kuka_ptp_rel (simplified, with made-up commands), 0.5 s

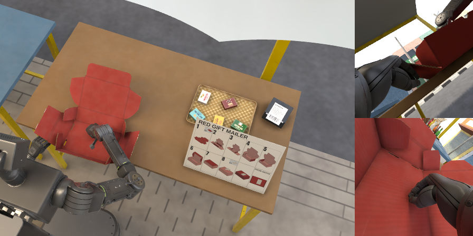R joints 33 27 -58 96 52 -56 -18, 453 -10 814, 0 0 -100, 37 93 0, 0, tips 11 36 103, 17 43 104, 3 45 104, -11 47 102, -23 49 92. L joints -33 21 -12 96 6 43 6, 353 181 818, 86 -31 -41, -38 14 -91, 2, tips 13 -32 104, 17 -45 105, 3 -47 105, -10 -47 102, -23 -49 91. Torso joints 771. Base. Camera -138 -606 2533, 44 12 -89, 34 -94 4

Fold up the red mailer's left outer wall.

R: SET_thumb({thumb_x 0.1, thumb_y 5.8, thumb_z -1.6})
R: SET_index({index_x 0.2, index_y -2.0, index_z -0.6})
R: SET_middle({middle_x 0.0, middle_y -1.2, middle_z 0.0})
L: PTP_REL {A1 1.44, A2 9.98, A3 -3.80, A4 7.45, A5 -1.03, A6 -8.41, A7 6.40}
L: GRIP(3.3)
L: SET_index({index_x 1.1, index_y -1.7, index_z 0.5})
